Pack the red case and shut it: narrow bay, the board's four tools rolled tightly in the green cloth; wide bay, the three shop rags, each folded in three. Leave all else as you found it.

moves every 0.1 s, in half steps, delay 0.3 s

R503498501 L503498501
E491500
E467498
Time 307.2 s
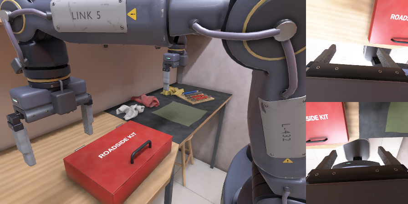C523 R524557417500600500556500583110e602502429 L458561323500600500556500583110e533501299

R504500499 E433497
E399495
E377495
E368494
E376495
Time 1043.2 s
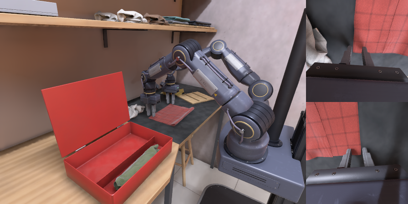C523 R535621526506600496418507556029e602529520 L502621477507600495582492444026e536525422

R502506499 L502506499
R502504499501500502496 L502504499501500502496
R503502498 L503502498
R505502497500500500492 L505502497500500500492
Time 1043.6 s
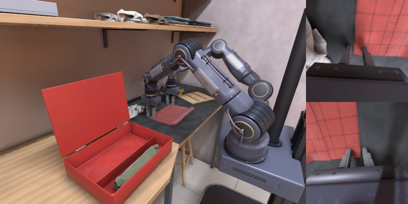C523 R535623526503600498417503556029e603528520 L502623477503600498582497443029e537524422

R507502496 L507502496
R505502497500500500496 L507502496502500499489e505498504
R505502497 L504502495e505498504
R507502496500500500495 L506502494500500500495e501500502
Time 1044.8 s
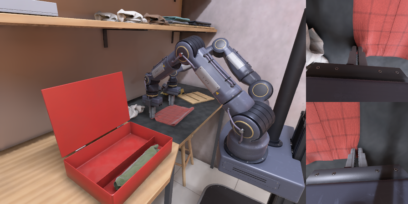C523 R537623524501600499417502556007e604526520 L504623476502600499582498443004e538522421

L509506492497500499500
hold
hold
hold
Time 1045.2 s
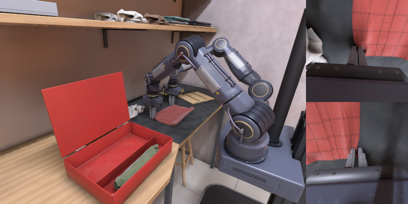C523 R537623524501600499417502556007e605526520 L505623476502600500583498444003e539521421

R510490493494500492500 L507488493494500492500
R513474491491500487500 L511472491491500487500
R515464490492500488495 L514464488491500487500
R517460489494500492500 L518462488493500493500
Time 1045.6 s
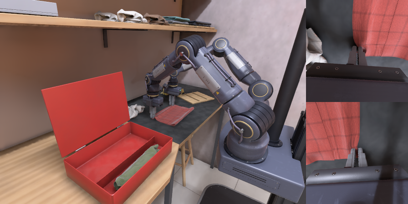C523 R538623524502600498417502556007e605525520 L505623476502600499583498444003e539521421

R522462485 L522464485495500496500
R523468484 L523468484
R524476482502500503500 L524476482502500503500
R517486486503500505500 L517486486503500505500
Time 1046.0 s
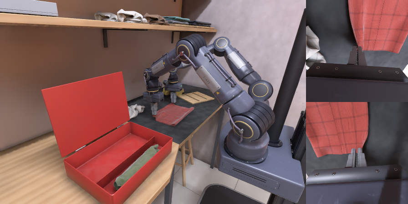C523 R540617522509599494418511556005e606524520 L507617474510599494582489444002e539520420

hold
hold
hold
R502498499
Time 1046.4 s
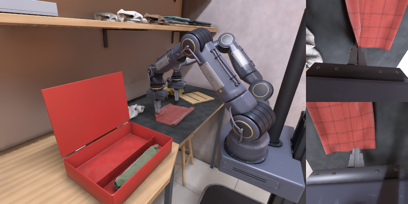C523 R545611519507600495418509556000e611519518 L512612471508600494582490444002e542515416

L503498498
hold
L502498499
R499500498500500500513
R491504504
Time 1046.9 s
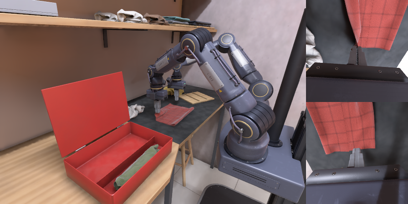C523 R545612519507600495418509556000e611519518 L512612471508599494582490444002e542515416

R481510511499500498526
R476514514498500497500
R473516513498500497526
R476520514
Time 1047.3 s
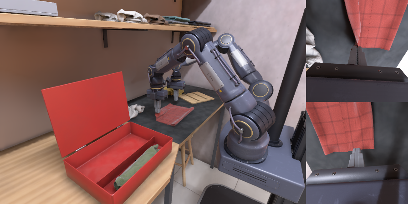C523 R543612520508600494418510556000e610520518 L512612471508600494582490444002e542515416

R477524513
R480528513
R483526511500500500500
R490520507
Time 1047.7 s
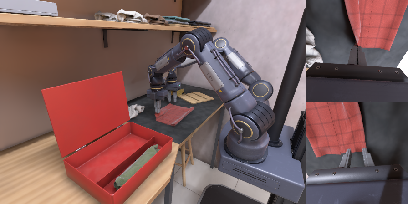C523 R538616523510599493418512556029e604525519 L512612471508600494582490444002e542515416

R497512502
R502508499
R503508498502500499496
hold
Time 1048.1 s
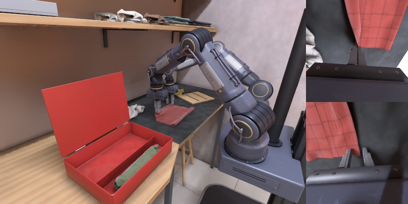C523 R534621525510599493418512556029e600531520 L512612471508599494582490444002e542515416

R503500498500500500492
R505500497
R507500496500500500496
hold
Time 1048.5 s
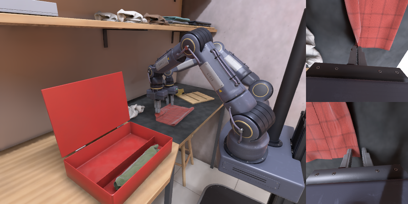C523 R535623525511599493418512556021e599531520 L512612471508599494582490444002e542515416

R505500497500500500496
R507500496
R507500496500500500496
R507500496
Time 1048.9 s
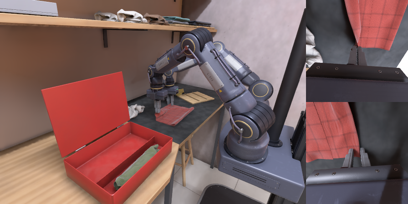C523 R535623525510599493418513556013e600531520 L512612471508599494582490444002e542515416

R507500496500500500497
R507500496
R505502497500500500495
R505500497
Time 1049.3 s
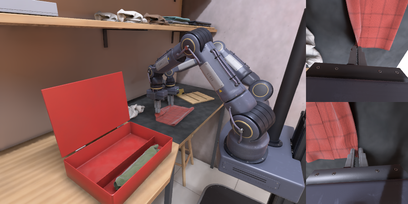C523 R536623524511599493418513556004e600530520 L512612471508599494582490444002e542515416

R507500496
hold
hold
hold
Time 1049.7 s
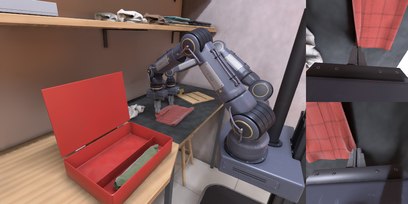C523 R537623523510599493418513556002e601530520 L512612471508599494582490444002e542515416

R502484499501500502500
R504468499502500503500
R508460494501500502500
R515464490499500498500
R520466487
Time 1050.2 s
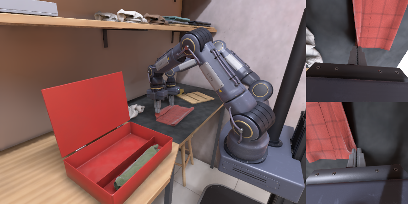C523 R537622523510599493418512556002e602529520 L512612471508599494582490444002e542515416

R522468485499500498500
R524474482501500502500
R525480480504500507500 L503498498501500502500
R529484478508500512500 L512492492504500507500
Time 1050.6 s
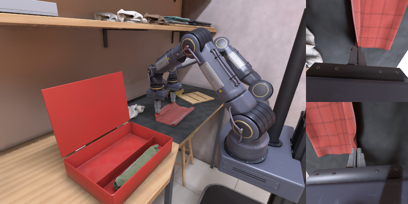C523 R540616522510599493418512556002e606524519 L512612471508599494582490444002e542515416

R530486480510500515500 L522486485508500512500
R528486481510500515500 L527484482510500515500
R528490481511500517500 L528486481511500517500
R525498480512500518500 L528494481514500517500
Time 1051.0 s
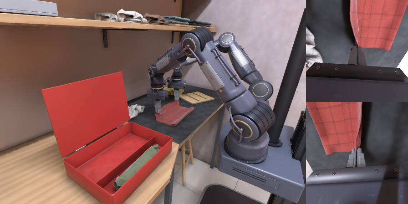C523 R544611519507600495418509556002e612517517 L512612471507600495582491444002e544513414

R527502482513500520500 L528502481515500519500
R527506482515500519500 L525506480513500520500
R528506481515500519500 L524506482513500523500
R527508479515500522500 L525508480515500522500
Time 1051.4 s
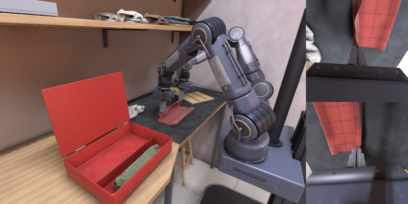C523 R551609514493600504418492556002e622510513 L518609467495600504582507444002e551505407

R527508482515500522500 L527508482515500522500
R527510482515500522500 L527510482515500522500
R525512483513500520500 L525514483513500520500
R527514482513500520500 L525516483513500520500
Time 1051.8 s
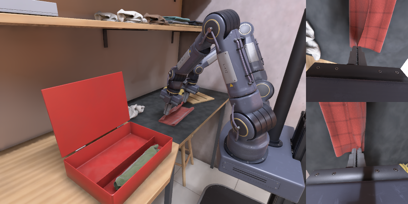C523 R556611510479597515420475555002e629504507 L523611463479597514580525445002e559500403

R525516483515500519500 L525520483513500520500
R521518488515500519500e486500490 L523522484513500520500
R514520493513500520500e478512515 L517520489513500520500e664546621
R508516494509500518500e480514523 L507510496511500517500e635554600
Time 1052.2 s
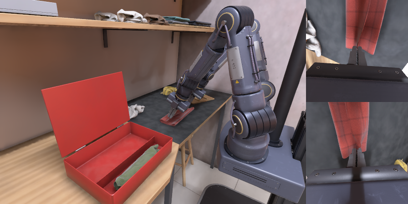C523 R561614507465591524425458551002e631500501 L528614460465591523575542449002e571497406

R501506494505500511500 L500498500507500510500e566532547
L499498498
R498498497
hold
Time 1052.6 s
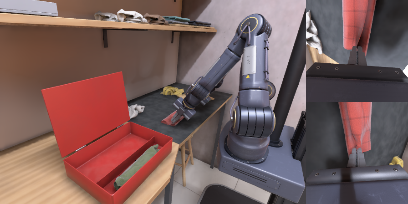C523 R565618505454583532431444546002e628501501 L532618458454583531568556453002e600504427

hold
hold
R503500498499500498510 L503502498500500500507
R507502496498500497514 L507504496499500498514
R507502493498500497500 L507504493498500497500
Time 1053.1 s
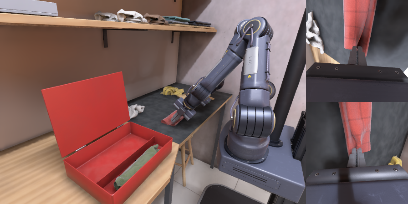C523 R565618505453582532432443546002e627501502 L531618457453582532568557453002e602505428

R507502493497500495513 L507504493497500495522
R510504493493500490500 L509504492493500490500
R512502492490500485507 L512504492490500485507
R510502493489500483500 L511502491488500482500
